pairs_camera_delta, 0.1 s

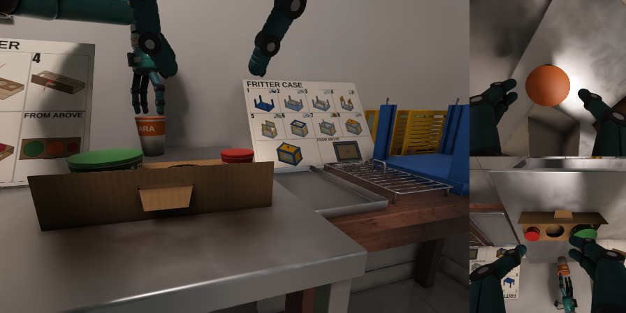R -17 -90 190, -16 73 66, -95 6 -30, 66, tips 0 -42 146, 12 41 147, -12 41 147. L -229 -130 579, 1 97 23, 71 16 -68, 97, tips 0 57 145, 12 -57 147, -12 -56 147. Base. Head 34 13. Camera 135, 0 -97 -23

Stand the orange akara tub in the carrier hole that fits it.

R: position x=+0 y=+0 z=+0 grip=-1 thumb thumb_x=+0 thumb_y=+0 thumb_z=+0 index index_x=+0 index_y=+0 index_z=+0 middle middle_x=+0 middle_y=+0 middle_z=+0 | L: position x=+0 y=+14 z=+3 rotation rx=+0.0 ry=+0.0 rz=-0.1 grip=-4 thumb thumb_x=+0 thumb_y=-3 thumb_z=+0 index index_x=+0 index_y=+1 index_z=+0 middle middle_x=+0 middle_y=+2 middle_z=+0 | head pan=-0.1 tilt=+0.0
